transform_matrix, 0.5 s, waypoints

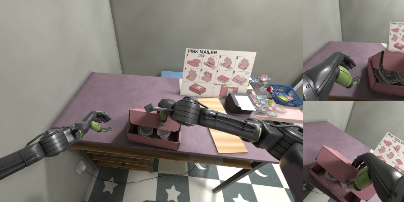R 455 -10 960, 7 22 -97, 99 6 8, 52, tips 16 13 124, 21 79 125, 4 80 125, -13 76 121, -27 77 109. L 436 225 921, 31 -58 -75, -94 -28 -17, 35, tips 15 -22 124, 21 -71 125, 4 -72 126, -12 -72 122, -27 -74 109. Base. Head 3 46. Camera 93 14 1430, 70 3 -71, 5 -100 1
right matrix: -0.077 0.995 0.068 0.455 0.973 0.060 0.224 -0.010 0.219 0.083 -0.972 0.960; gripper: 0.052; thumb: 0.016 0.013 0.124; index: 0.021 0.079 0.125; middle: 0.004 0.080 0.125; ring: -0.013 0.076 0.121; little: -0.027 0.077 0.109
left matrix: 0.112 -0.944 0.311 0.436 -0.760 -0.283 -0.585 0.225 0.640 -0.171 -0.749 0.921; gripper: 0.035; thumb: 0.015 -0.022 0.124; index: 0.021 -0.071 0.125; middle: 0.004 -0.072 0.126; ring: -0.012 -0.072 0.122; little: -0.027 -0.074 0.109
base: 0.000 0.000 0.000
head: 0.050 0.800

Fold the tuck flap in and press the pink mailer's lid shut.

right matrix: -0.091 0.988 0.129 0.457 0.974 0.061 0.218 -0.011 0.207 0.145 -0.968 0.955; gripper: 0.033; thumb: 0.016 0.021 0.124; index: 0.021 0.073 0.125; middle: 0.004 0.078 0.125; ring: -0.013 0.075 0.121; little: -0.027 0.075 0.109
left matrix: 0.104 -0.946 0.307 0.436 -0.761 -0.274 -0.588 0.227 0.641 -0.172 -0.748 0.920; index: 0.021 -0.072 0.125; little: -0.027 -0.075 0.109
